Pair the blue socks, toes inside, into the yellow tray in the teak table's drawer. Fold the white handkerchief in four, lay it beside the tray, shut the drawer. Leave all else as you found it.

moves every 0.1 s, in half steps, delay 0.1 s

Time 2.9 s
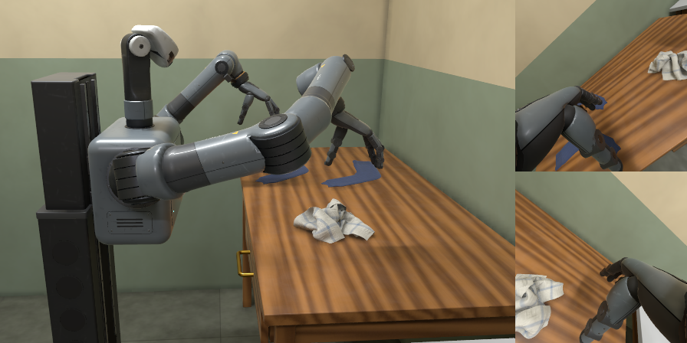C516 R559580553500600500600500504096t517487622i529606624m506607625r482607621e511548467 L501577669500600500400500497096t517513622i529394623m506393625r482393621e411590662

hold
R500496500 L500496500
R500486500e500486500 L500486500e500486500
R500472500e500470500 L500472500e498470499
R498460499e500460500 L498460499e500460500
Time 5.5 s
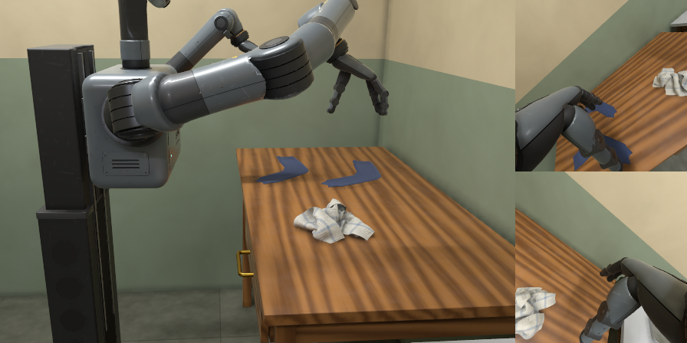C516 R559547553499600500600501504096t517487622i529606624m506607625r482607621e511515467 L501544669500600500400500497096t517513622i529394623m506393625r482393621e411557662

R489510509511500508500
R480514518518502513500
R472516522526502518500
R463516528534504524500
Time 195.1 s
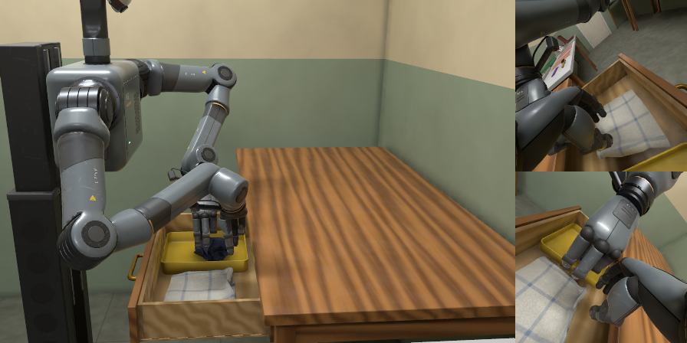C516 R485635550507600502499498600032t516523624i526572625m506571624r487540567e421594464 L466635564500600498483502599032t517477624i526428624m506429624r487460567e468537664

R534474428e495474474 L590474541
R533480432500506500500 L588480544500496498500
R531484443500516502500 L579482552502492498500
R528490461500526502500 L565486559502486500500
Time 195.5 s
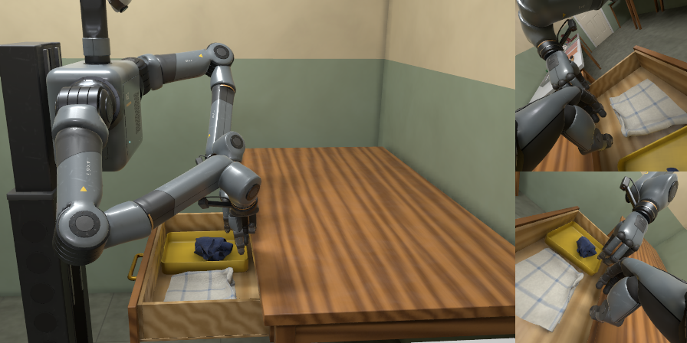C516 R493629535507600502502498600032t516523624i526572625m506571624r487540567e419589460 L485629574501600498481502598032t517477624i526428624m506429624r487460567e466524666

R527494477500538502500 L557490565500478500500
R525496487502546502500 L549492571500474500500
R522496491502546502500 L545494570500472500500
R522498491502546502500 L545494568500472500500
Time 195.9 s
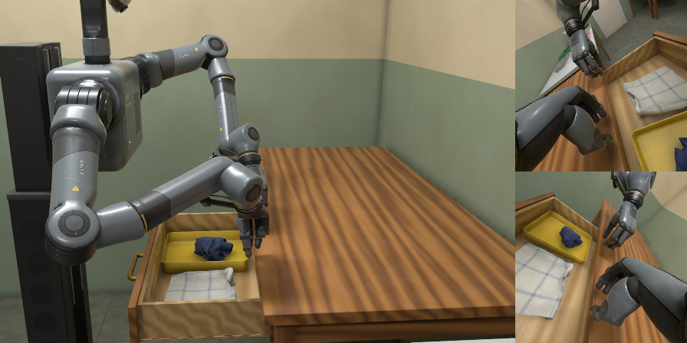C516 R498628530505600501527497596032t516523624i526572625m506571624r487540567e416590460 L496627587501600498467502594032t517477624i526428624m506429624r487460567e461521671

R524498491502546502500e481524519 L545494566500474500500
R525498489502548502500 L545494566500474498500
R525496489502548502500 L545494570500472500500
R524496491500548500500 L545492570500472500500
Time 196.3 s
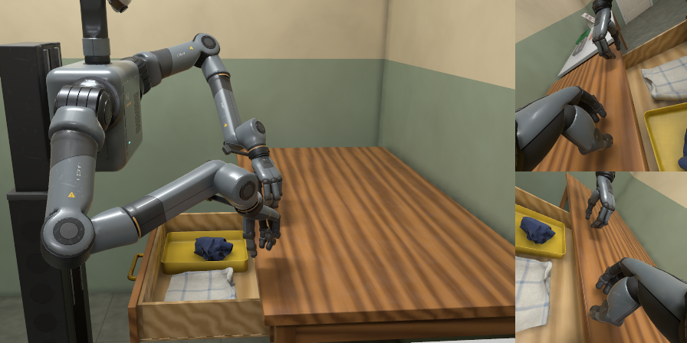C516 R504627528503600502564497577032t516523624i526572625m506571624r487540567e412596465 L507625604502600498446503584032t517477624i526428624m506429624r487460567e452521679

R524498491500548502500 L547492568500472500500
R518498493502536502500 L533496552500478500500
R508500496500516500500 L517498525
hold
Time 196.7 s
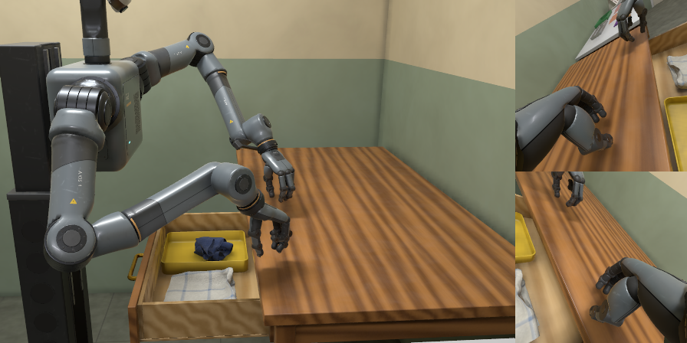C516 R508626526502600502584497555032t516523624i526572625m506571624r487540567e412599469 L516624617502600497432503573032t517477624i526428624m506429624r487460567e449520681

hold
R500500500
hold
hold
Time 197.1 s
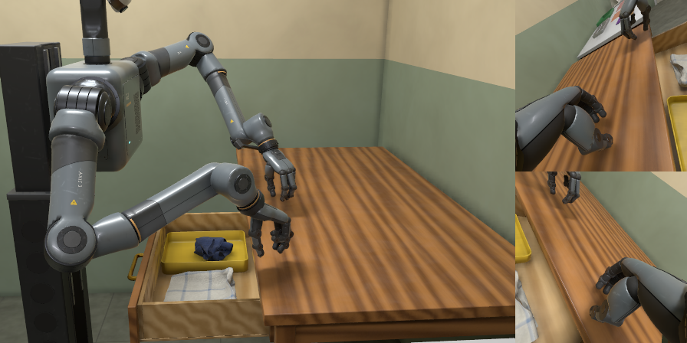C516 R508627526502600501584497555032t516523624i526572625m506571624r487540567e412600469 L516624617502600498432503573032t517477624i526428624m506429624r487460567e449520681

hold
hold
R502500502 L498500500 B497500499
B489500499
B477500499
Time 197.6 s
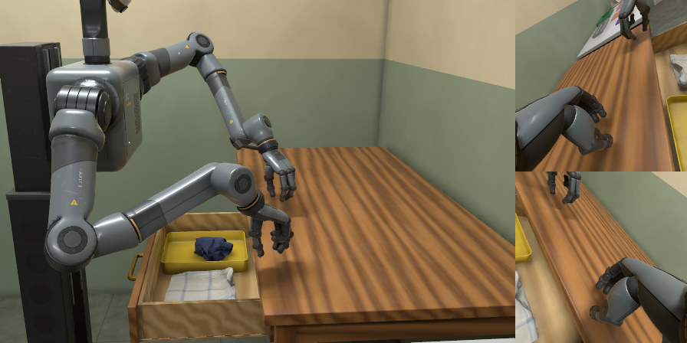C516 R507627526502600501584498555032t516523624i526572625m506571624r487540567e410600469 L514625616501600498432503573032t517477624i526428624m506429624r487460567e447520681

B465500500
B455500500
B447500500
B442500499
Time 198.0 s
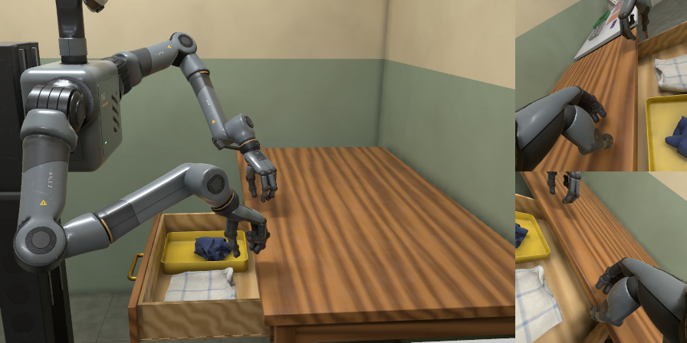C516 R488627525502600501584498555032t516523624i526572625m506571624r487540567e391600468 L495624615502600498432503573032t517477624i526428624m506429624r487460567e429520680

B437500499
R498498500 B436500499
B438500499
B442500499
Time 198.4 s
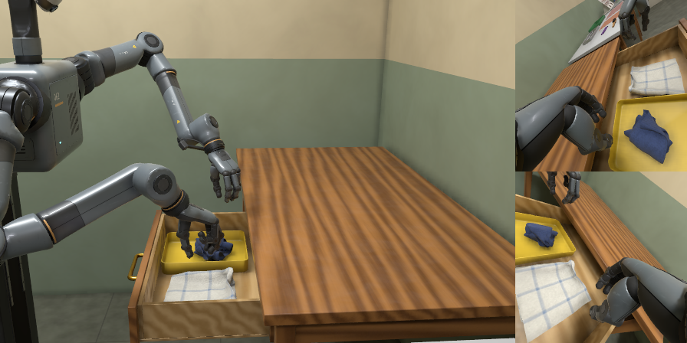C516 R459626523502600501584497554032t516523624i526572625m506571624r487540567e363600467 L467624613502600498432503574032t517477624i526428624m506429624r487460567e401520679

B447500499
B455500499
B465500500
B476500500
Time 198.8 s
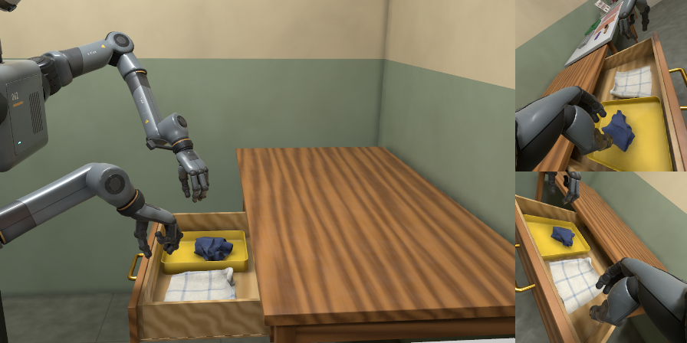C516 R438626522503600501584497554032t516523624i526572625m506571624r487540567e342600466 L446624612502600498432503574032t517477624i526428624m506429624r487460567e381520678

B488500500
hold
hold
hold
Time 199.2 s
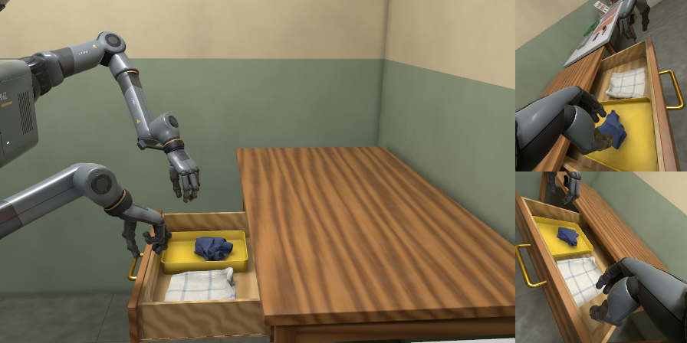C516 R436627522502600501584497554032t516523624i526572625m506571624r487540567e339600466 L444624612502600498432503574032t517477624i526428624m506429624r487460567e378520677

hold
hold
hold
L502500500
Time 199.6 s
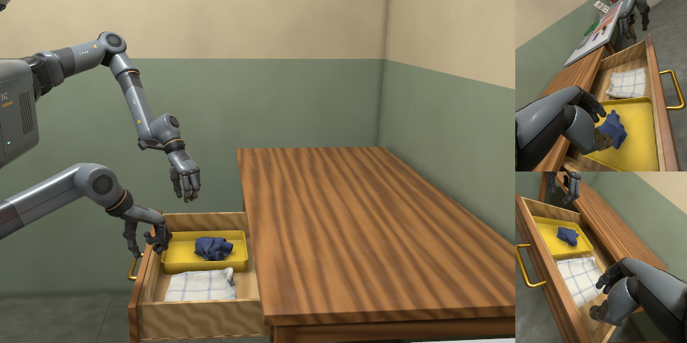C516 R436626522502600501584497554032t516523624i526572625m506571624r487540567e339600466 L444624612502600498432503574032t517477624i526428624m506429624r487460567e378520677

hold
hold
R492502502502502498500t500501500i500498500
R452518506509508484500t500502500
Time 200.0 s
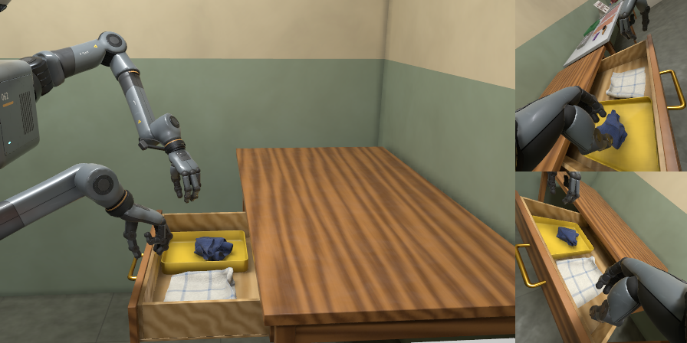C516 R435627522503600502584497554032t516523624i526571625m506571624r487540567e338600466 L444624612502600498432503574032t517477624i526428624m506429624r487460567e378520677

R413534510517514469500t501507499i500495499m500497499r500500499
R407546512520520463500t500502500i500498500m500498500r500500501
R423558513520524461500t500503499i500497499r500501500
R447576518518526461500t501508498i500495499m500497499r500500498
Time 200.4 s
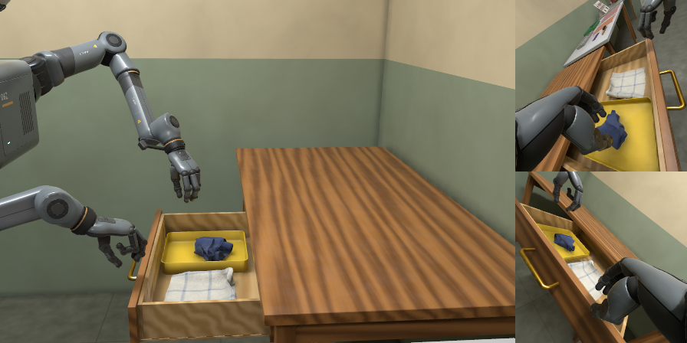C516 R419637524529595512587468539026t517527623i525568625m506570624r487540567e301599479 L444624612502600498433503574032t517477624i526428624m506429624r487460567e378520677

R469586519514526463500t500499500i500499500m500500501r500500499
R485584517511522468500i500502501m500499501r500500501
R497574516509518474500i500503501m500500501
R516554511505512484500i500502500r500500501
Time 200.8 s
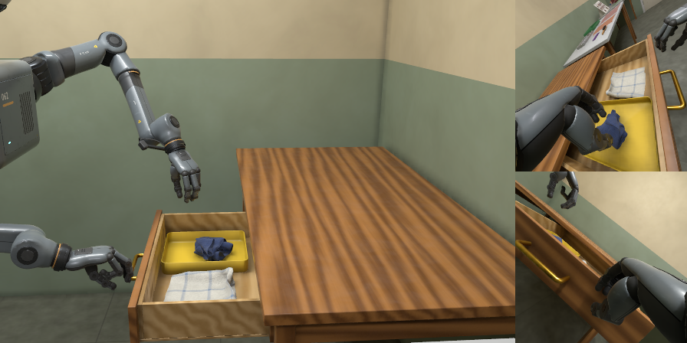C516 R415654528553584513581445521025t517527623i525567625m506569625r487540567e288599506 L444624612502600498432503574032t517477624i526428624m506429624r487460567e378520677

R534538507502506494500
R544522504
R552510502500500500500
R568506503500500500500m500510503
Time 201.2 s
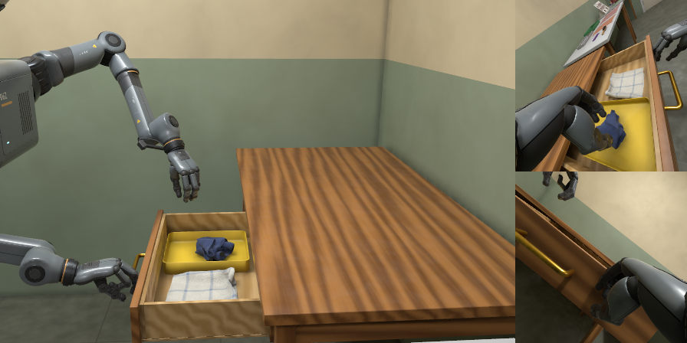C516 R422659529557581512579441518021t517526623i525568625m506559622r487540567e295604511 L443624612502600498433503574032t517477624i526428624m506429624r487460567e378520677

R580506503500500498500m500512503
R590506504502500496500m500515504
R598504506502500494500m500516504
R604502506502500492500m500518505
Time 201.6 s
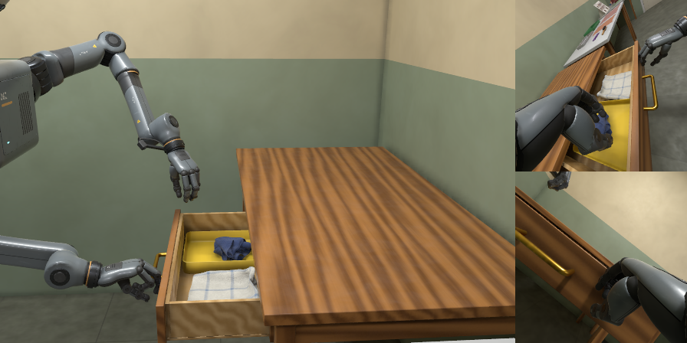C516 R439660531561578513576437517022t517526623i525568625m506560622r487540567e309610512 L444624612502600498433503574032t517477624i526428624m506429624r487460567e378520677

R608502505502498492500m500519505
R610500505502498490500m500520505
R612498505502500490500m500520505
R612494505502500490500m500520504
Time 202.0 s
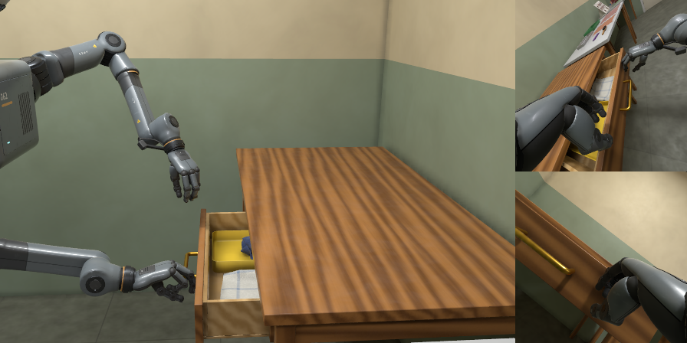C516 R461661532567572515571431516023t517526623i525568625m506563623r487540567e329615513 L444624612502600498432503574032t517477624i526428624m506429624r487460567e378520677

R612494505503500488500m500521504
R608492505503500488500m500521504
R604490502502500490500m500522504
R590488502502500492500
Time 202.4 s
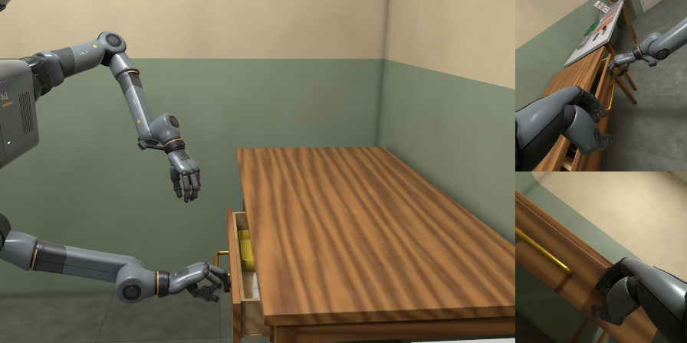C516 R481661534573566517565425515024t517526623i525568625m506565624r487540567e351613514 L444624612502600498432503574032t517477624i526428624m506429624r487460567e378520677

R574488501502500494500m500522503
R558490500
R546488498
R542488498m500518502
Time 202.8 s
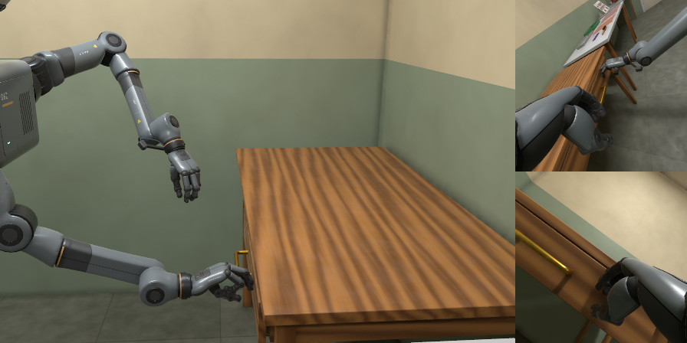C516 R492661535575564517563423514026t517526623i525568625m506569625r487540567e364610515 L444624612502600498432503574032t517477624i526428624m506429624r487460567e378520677

R538488498m500517502
R536490497
hold
R532496495m500525505
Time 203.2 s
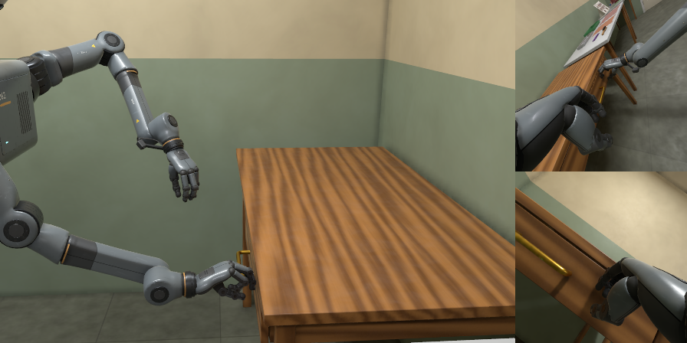C516 R493660536576563517561422514023t517526623i525568624m506562622r487540567e366609516 L443624612502600498433503574032t517477624i526428624m506429624r487460567e378520677

R530496495500500504500m500527505
Rm500528505
Rm500529505
Rm500531505
R518492495m500532505
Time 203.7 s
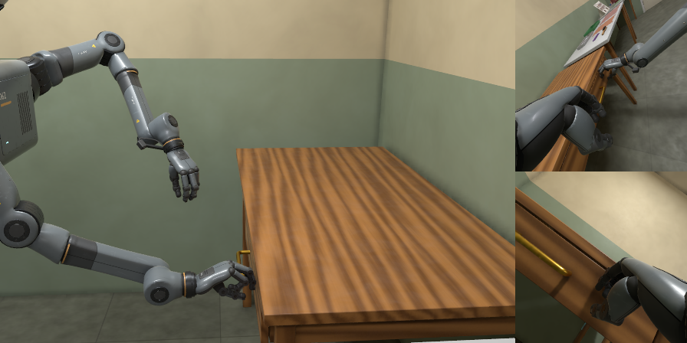C516 R493660536576563517561422514023t517526623i525567624m506562622r487540567e366609516 L443624612502600498433503574032t517477624i526428624m506429624r487460567e378520677

R484482493i500501501m500533506
R452466492i500501500m500531504
R428462495
R414468492m500496499
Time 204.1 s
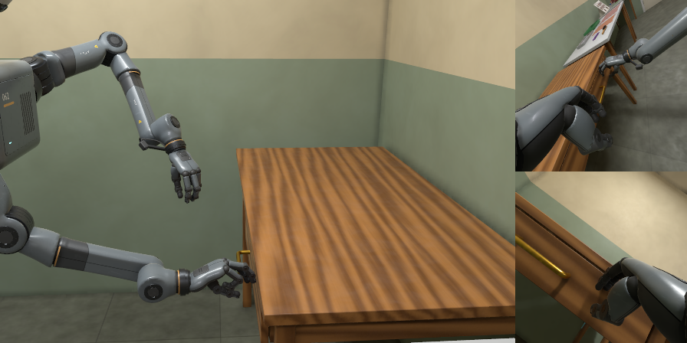C516 R486656534575564517562423514038t517526623i525568625m506592628r487540567e351613515 L445624612502600498432503574032t517477624i526428624m506429624r487460567e378520677

R412470492m500479498
R416472492i500499500m500476497
R418474492m500483497
R430476495m500492498
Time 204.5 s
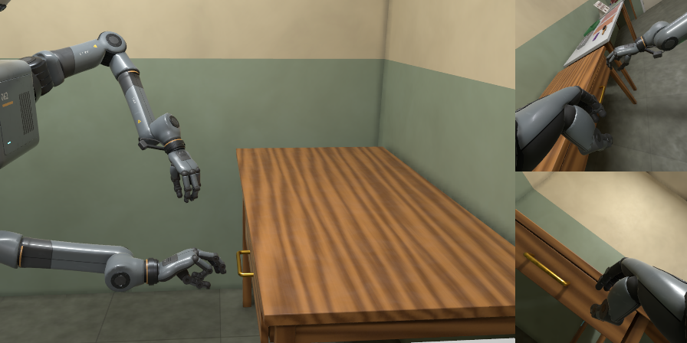C516 R467650533575564516563424514029t517526623i525568625m506573626r487540567e330615513 L444624612502600498432503574032t517477624i526428624m506429624r487460567e378520677

R462486498
hold
Rm500499500
hold
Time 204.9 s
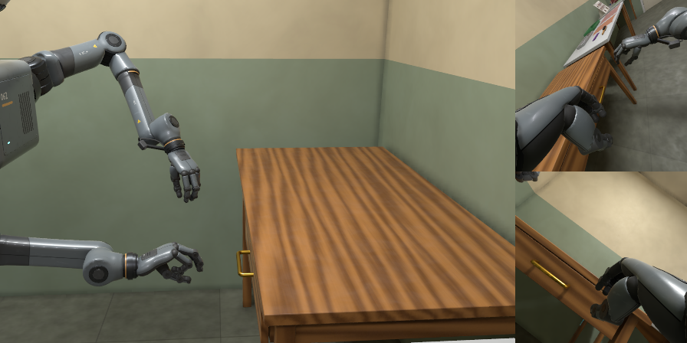C516 R460647532575564516563423514026t517526623i525568625m506569625r487540567e325614513 L444624612502600498432503574032t517477624i526428624m506429624r487460567e378520677

hold
hold
R498500498
R498500498
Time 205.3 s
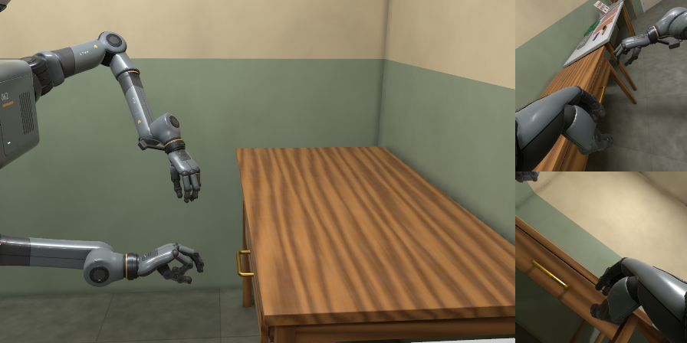C516 R460647532575564517563423514026t517526623i525568625m506568625r487540567e325614512 L444624612502600498432503574032t517477624i526428624m506429624r487460567e378520677

hold
hold
hold
hold
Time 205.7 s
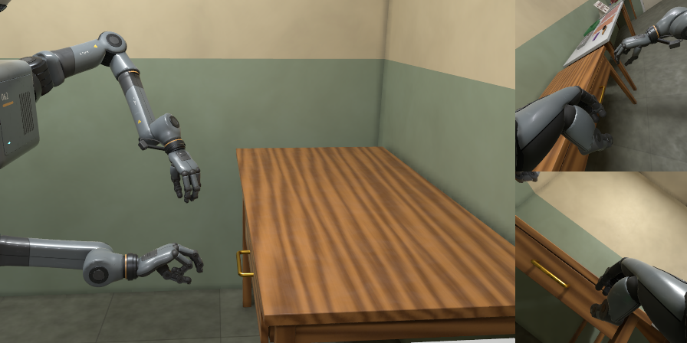C516 R460647532575564517563423514026t517526623i525568625m506568625r487540567e324614512 L444624612502600498432503574032t517477624i526428624m506429624r487460567e378520677

hold
hold
hold
hold
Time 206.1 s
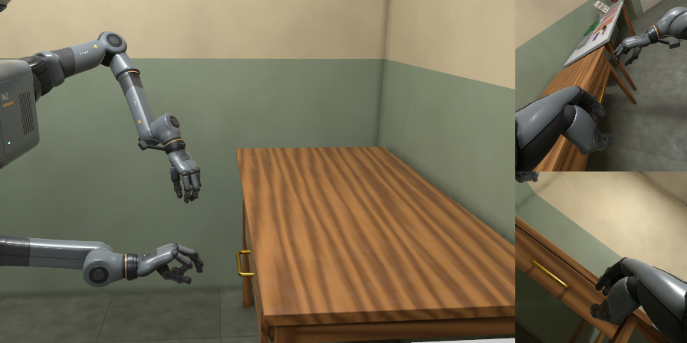C516 R460647532575564517563423514026t517526623i525568625m506568625r487540567e324614512 L444624612502600498432503574032t517477624i526428624m506429624r487460567e378520677

done
